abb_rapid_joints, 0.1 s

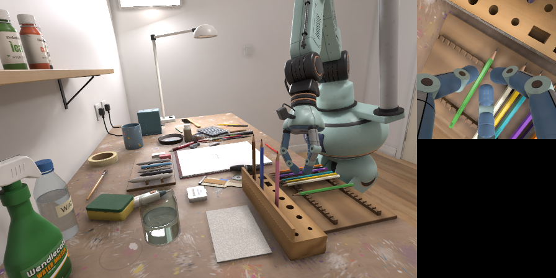R joints -45 29 108 10 9 125, 367 445 76, 22 42 -88, 2 -90 -43, 15, tips 0 -19 147, 12 7 147, -12 6 147. Torso joints 194. Base. Camera 669 903 328, -16 -94 -30, -98 19 -7
MoveAbsJ [-45.1,29.2,107.8,10.4,8.6,124.7], vmax, fine, tool0;
g_MoveTo 14.9;
Set_thumb [0.0,-19.4,147.0];
Set_index [12.1,6.5,146.9];
Set_middle [-11.7,6.3,146.7];
Set_torso [193.9];
Set_base [0.0,0.0,0.0];

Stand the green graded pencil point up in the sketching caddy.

MoveAbsJ [-47.7,34.8,93.0,-2.5,34.0,138.3], vmax, fine, tool0;
g_MoveTo 15.3;
Set_index [11.5,6.2,146.8];
Set_base [0.1,0.0,0.0];
